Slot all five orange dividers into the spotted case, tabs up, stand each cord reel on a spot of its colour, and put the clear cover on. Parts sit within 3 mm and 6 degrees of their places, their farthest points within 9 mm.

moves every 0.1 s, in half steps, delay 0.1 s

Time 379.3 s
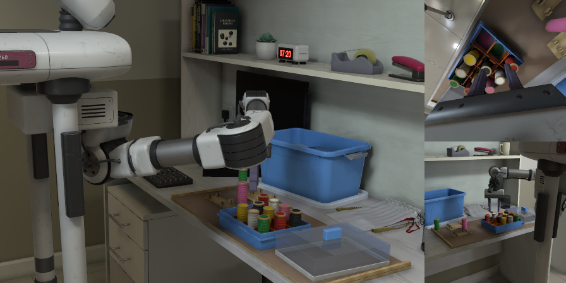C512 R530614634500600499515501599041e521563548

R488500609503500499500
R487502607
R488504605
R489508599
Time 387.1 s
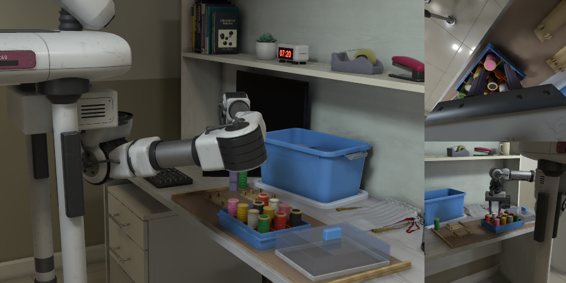C512 R517614632500600500511500599040e520564544

R513500599500484500500
R513500603500482500500
R512500605500482500500
R512500605501482498500
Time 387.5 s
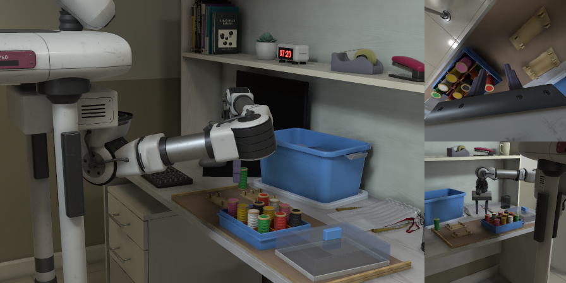C512 R520614653499600500499500600040e526563566

R515500604501482498500
R515500604501482498500
R514500606501482498500
R512500605501482498500
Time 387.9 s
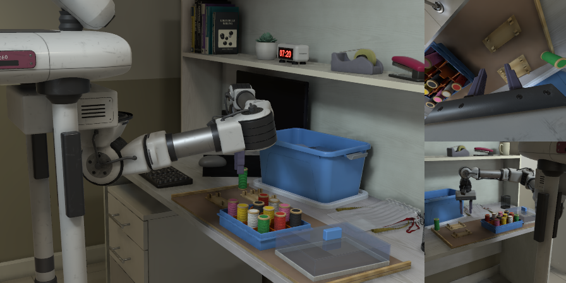C512 R523614675500600499486500599040e526564589

R514500606501482498500
R515500604501482498500
R514504602502482501500
R513510595502484501500
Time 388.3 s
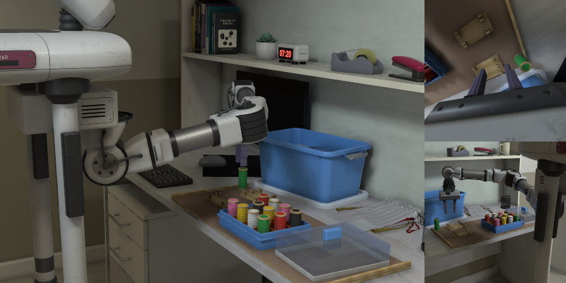C512 R525614698500600499473501596040e521565611

R511520576501486498500
R508526553501490498500
R507524528
R504518511501498498500
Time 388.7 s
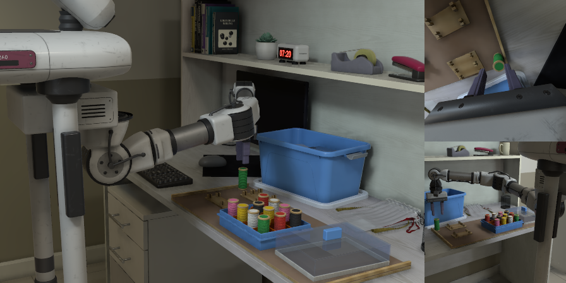C512 R527619712499600499464500593040e516569624

R501510503
hold
hold
hold
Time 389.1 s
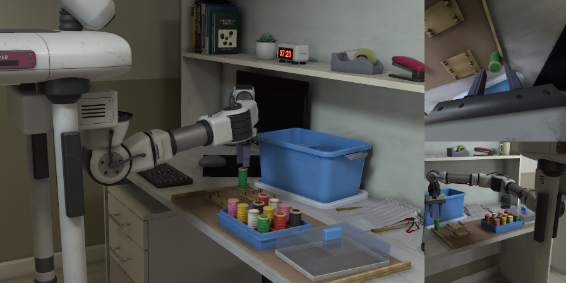C512 R528620713500600500464500593040e516569624

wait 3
R502510501
R501520503
R499530502
R500530500500500500496
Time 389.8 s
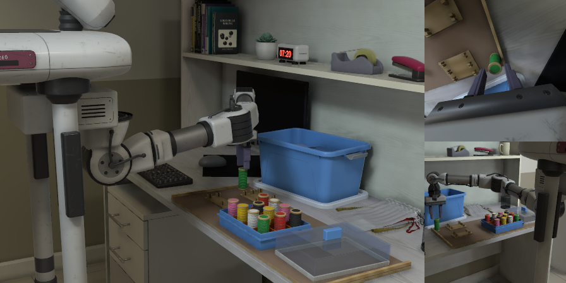C512 R527624713500600500464500593040e516571624

R500524500
R500516500
R500508500
hold
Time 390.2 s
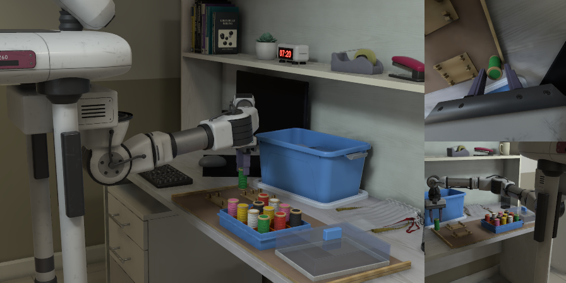C512 R528628713500600500464500593036e517573624

R500500500500500500496
hold
R500500500500500500496
hold
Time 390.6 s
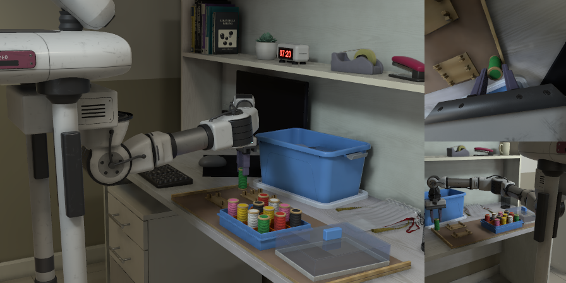C512 R528628713500600500464500593031e517573624

R500500500500500500496
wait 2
R500486500
R500468500
R500442500
R501426494500502500500
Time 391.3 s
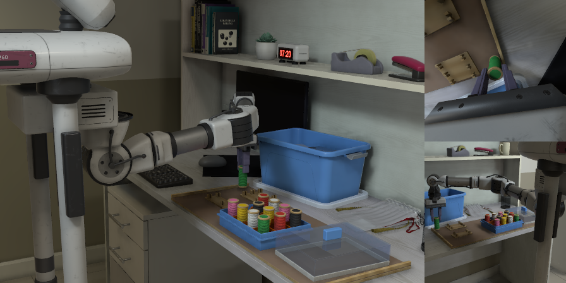C512 R528623713500600500464500593030e516570624

R500418476500508500500
R499424455500512500500
R500446429500520500500
R500470407499526502500
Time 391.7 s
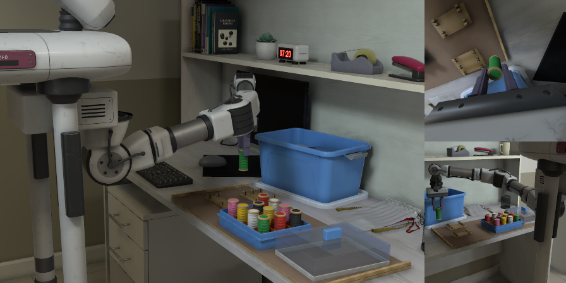C512 R528607706501600500470500595030e519561615

R500488396499528502500
R500496392499530502500
R498500391499530502500
R498502391499530502500
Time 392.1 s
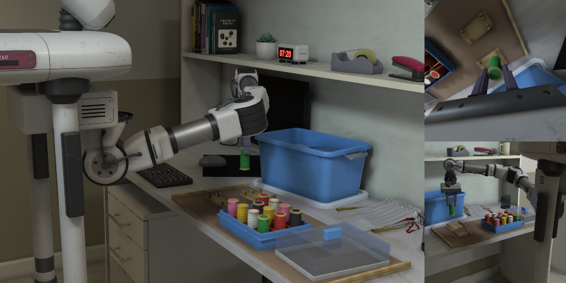C512 R528604684500600500491500600030e525559592

R500502392499530502500
R500502392499530502500
R501500390500530500500
R500500392500530500500
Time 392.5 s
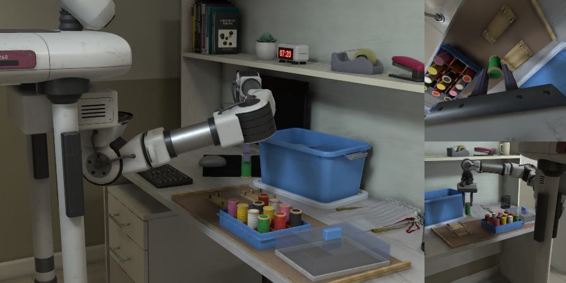C512 R527605661500600500513500599030e525558569

R499502394499530502500
R499504398499528502500
R501504414499524502500
R499506436499518502500
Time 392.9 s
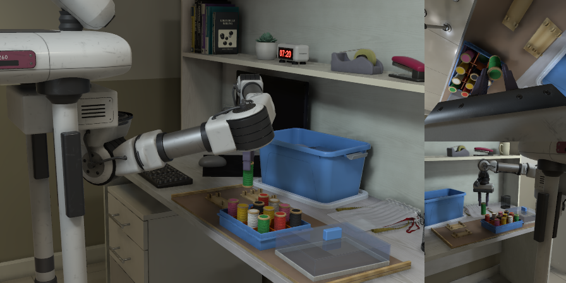C512 R527605639500600500533500594030e520558548

R501508461500512500500
R500510480500506500500
R501506494
hold
